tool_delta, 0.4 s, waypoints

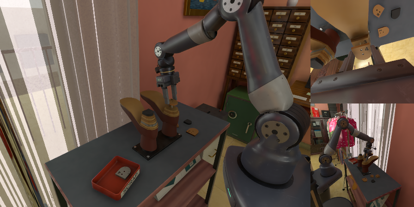R 82 360 750, 18 97 -16, 69 0 72, 46. Camera 570, 1 45 89, 100 -3 0

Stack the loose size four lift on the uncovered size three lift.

R502500507500500500490
